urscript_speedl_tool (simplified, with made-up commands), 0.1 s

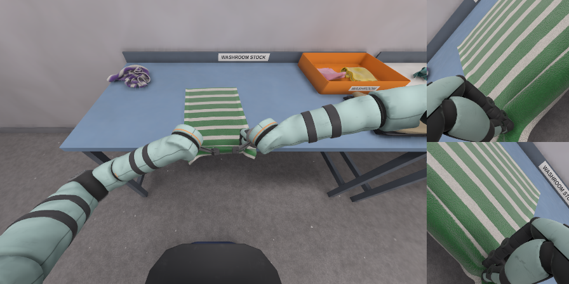R 115 455 322, 0 100 -1, -10 1 100, 0, tips 11 31 105, 18 40 105, 4 40 105. L -67 453 304, 0 100 0, 10 0 -99, 0, tips 11 -39 103, 17 -36 103, 3 -43 106. Base. Head 0 40. Camera 1279, 0 80 60, 100 0 0

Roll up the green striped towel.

right: speedl(in_tool([0.001, -0.011, -0.008, 0.00, 0.00, 0.00]), a=5)
right: rq_move(255)
right: set_thumb([0.000, 0.000, 0.000])
right: set_index([0.000, 0.000, 0.000])
right: set_middle([0.000, 0.000, 0.000])
left: speedl(in_tool([-0.001, 0.011, -0.006, 0.00, 0.00, 0.00]), a=5)
left: rq_move(255)
left: set_thumb([0.000, 0.000, 0.000])
left: set_index([0.000, 0.000, 0.000])
left: set_middle([0.000, 0.000, 0.000])
set_base([0.000, 0.000, 0.00])
set_head([0.00, 0.00])
